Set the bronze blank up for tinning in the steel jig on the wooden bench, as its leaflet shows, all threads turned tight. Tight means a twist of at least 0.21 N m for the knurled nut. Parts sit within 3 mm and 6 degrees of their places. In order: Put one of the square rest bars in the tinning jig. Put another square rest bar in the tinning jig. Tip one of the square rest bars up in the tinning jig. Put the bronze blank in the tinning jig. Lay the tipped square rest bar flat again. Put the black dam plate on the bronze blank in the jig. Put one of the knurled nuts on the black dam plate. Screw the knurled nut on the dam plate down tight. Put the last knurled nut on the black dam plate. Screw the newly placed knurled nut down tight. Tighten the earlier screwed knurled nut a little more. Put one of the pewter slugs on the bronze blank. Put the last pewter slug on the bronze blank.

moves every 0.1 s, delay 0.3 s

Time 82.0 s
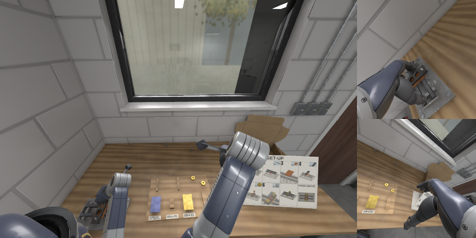C530 R543600328500600500531500595096t515488623i521606624m504606625r487607622l472604602e499600261 L415673336497600498597502478072t515495625i523408626m506408625r490460566l479461560e453641254

L555498521501520499500t500498500i500510500m500505500
L555498520500520499500t500498500i500505500m500505500
L555499520500519499500t500499500
L555499520500519499500t501491498i500504499m500506499r500500498l500500498e494498524
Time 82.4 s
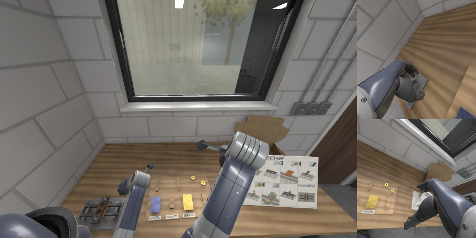C530 R543600328500600500531500595096t515488623i521606624m504606625r487607622l472604602e499600261 L439673346497600500586502449045t515482625i523421626m506423626r490460566l479461560e452641257

L554498520500520499500t500498499i500503499m500501499r499500500l500499500e495496527
L553498520501520500500t500501500i500501500m500499500r500500501l500500501e499495528
L555498519501520499500r500500501l500500501
L555498519500520499500
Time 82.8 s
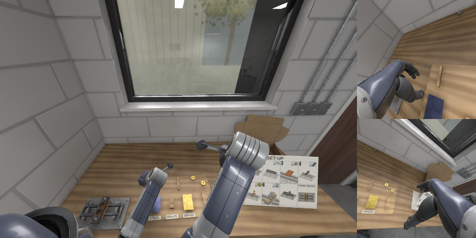C530 R543600328500600500531500595096t515488623i521606624m504606625r487607622l472604602e499600261 L464673356498600500567501426035t515477624i523426625m506428625r490460565l479461559e450640267

L555498520500520499500
L554498521500519499500
L554498521500519499500
L554498520501520499500
